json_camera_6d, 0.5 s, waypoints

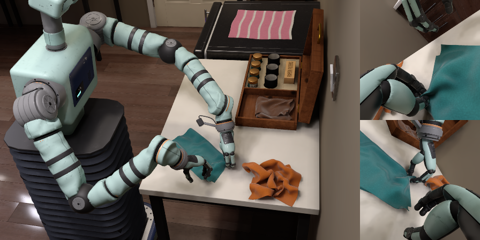R 56 183 1420, 14 76 64, 92 -33 19, 33, tips 12 17 105, 18 62 105, 3 62 105. L 163 146 1514, 9 78 62, -24 -59 77, 0, tips 14 -36 102, 17 -48 105, 4 -49 105. Base. Camera 1087, -10 -77 -62
{"right": {"position": [0.056, 0.183, 1.420], "rotation": [-0.356, -0.561, 0.747, 0.924, -0.332, 0.192], "gripper": 0.033, "thumb": [0.012, 0.017, 0.105], "index": [0.018, 0.062, 0.105], "middle": [0.003, 0.062, 0.105]}, "left": {"position": [0.163, 0.146, 1.514], "rotation": [-0.967, 0.219, -0.129, -0.236, -0.591, 0.771], "gripper": 0.000, "thumb": [0.014, -0.036, 0.102], "index": [0.017, -0.048, 0.105], "middle": [0.004, -0.049, 0.105]}, "base": [0.000, 0.000, 0.000]}

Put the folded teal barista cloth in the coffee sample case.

{"right": {"position": [0.068, 0.170, 1.424], "rotation": [-0.061, -0.624, 0.779, 0.990, -0.137, -0.033], "gripper": 0.034, "thumb": [0.012, 0.017, 0.105], "index": [0.018, 0.063, 0.105], "middle": [0.003, 0.063, 0.105]}, "left": {"position": [0.163, 0.149, 1.517], "rotation": [-0.967, 0.219, -0.129, -0.236, -0.593, 0.770], "gripper": 0.000, "thumb": [0.014, -0.044, 0.099], "index": [0.017, -0.038, 0.101], "middle": [0.004, -0.044, 0.103]}, "base": [0.000, 0.000, 0.000]}
